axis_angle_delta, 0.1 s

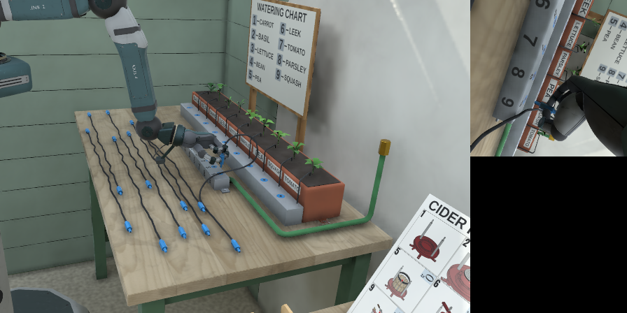R 385 -571 903, -10 -92 -37, 98 -14 10, 2, tips 19 34 106, 19 57 107, 6 44 63. Base. Camera -662 -1162 1427, 81 43 -39, 49 -87 6

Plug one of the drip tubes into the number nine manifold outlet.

position: 0.0 -0.1 -0.7; rotation: 0.38 0.10 0.92 0.1; gripper: 0.0; thumb: 0.0 1.1 -0.6; index: 0.2 -1.1 -0.6; middle: 0.0 0.0 0.0
base: 0.0 0.0 0.0
